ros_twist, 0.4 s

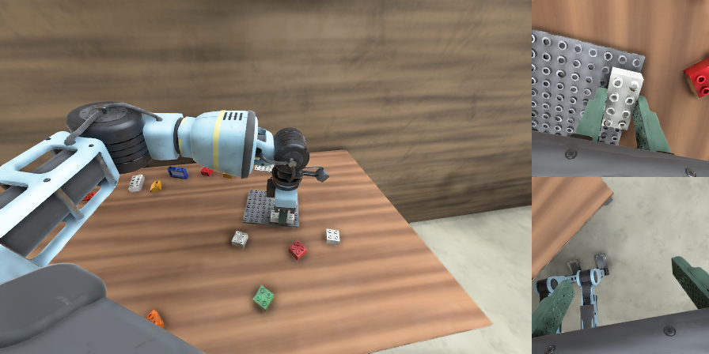R 362 -350 201, 1 0 -100, 0 -100 0, 110. L 534 101 38, 0 1 -100, -96 -27 0, 30. Base. Head 21 42. Camera 221 30 459, 69 27 -67, 36 -93 0

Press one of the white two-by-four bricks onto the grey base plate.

right_twist: {linear: {x: 0.000, y: 0.000, z: 0.000}, angular: {x: 0.00, y: 0.00, z: 0.00}}
right_gripper: {position: 0.110}
left_twist: {linear: {x: 0.000, y: -0.001, z: -0.025}, angular: {x: 0.00, y: 0.00, z: 0.00}}
left_gripper: {position: 0.000}
cmd_vel: {linear: {x: 0.000, y: 0.000}, angular: {z: 0.000}}
head: {pan: 0.00, tilt: 0.00}
